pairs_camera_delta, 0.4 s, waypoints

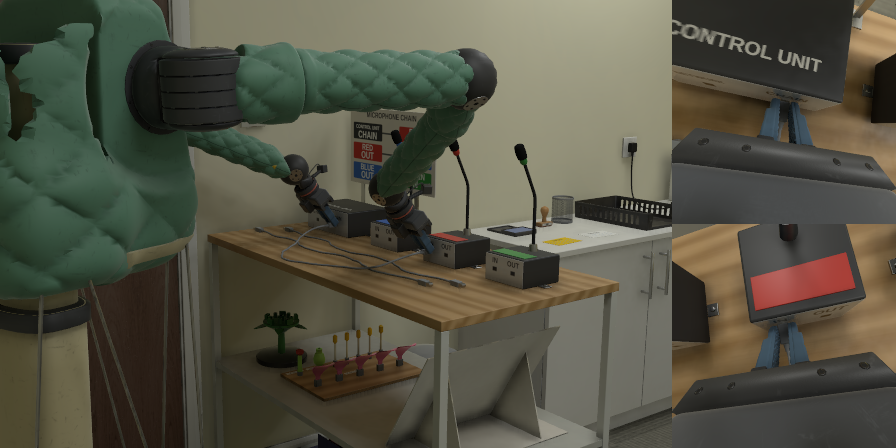R 229 59 2241, 51 70 49, 57 16 -81, 14. L -12 -9 2590, 52 70 50, 57 15 -81, 14. Base. Camera 529, 0 -98 -19

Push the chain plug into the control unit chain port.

R: position x=+2 y=-1 z=-1 rotation rx=-0.1 ry=+0.0 rz=+0.0 grip=+13 | L: position x=-3 y=+1 z=-4 rotation rx=-0.6 ry=+0.4 rz=+0.5 grip=+13 | base forward=+0 left=+0 turn_left=+0.0
